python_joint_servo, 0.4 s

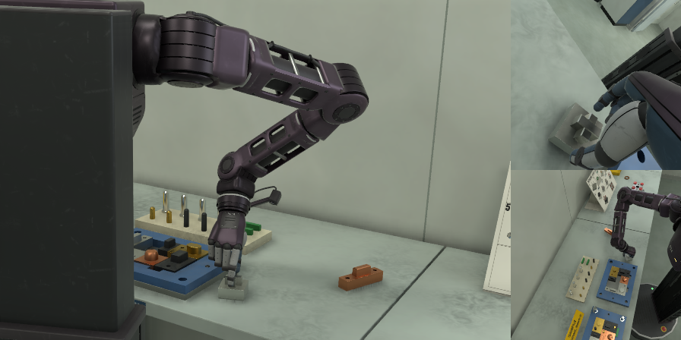R joints 73 52 -125 113 94 -68 -123, 236 -219 862, 0 0 -100, -100 2 0, 35, tips 12 7 105, 13 70 105, 5 37 62, -8 34 56, -18 33 50. Torso joints 778. Base. Camera -949 -392 1371, 96 11 -25, 13 -99 3
arm.servo_j([1.267, 0.914, -2.176, 1.972, 1.642, -1.182, -2.141])
arm.gripper.move(0.035)
arm.move_thumb(0.012, 0.007, 0.105)
arm.move_index(0.013, 0.070, 0.105)
arm.move_middle(0.005, 0.037, 0.062)
arm.move_ring(-0.008, 0.034, 0.056)
arm.move_little(-0.018, 0.033, 0.050)
torso.move(0.778)
base.move(0.000, 0.000, 0.000)

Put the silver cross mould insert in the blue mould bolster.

arm.servo_j([1.256, 0.909, -2.175, 1.960, 1.637, -1.175, -2.145])
arm.gripper.move(0.006)
arm.move_thumb(0.014, 0.031, 0.102)
arm.move_index(0.015, 0.046, 0.102)
arm.move_middle(0.005, 0.037, 0.060)
arm.move_ring(-0.009, 0.034, 0.054)
arm.move_little(-0.018, 0.033, 0.048)
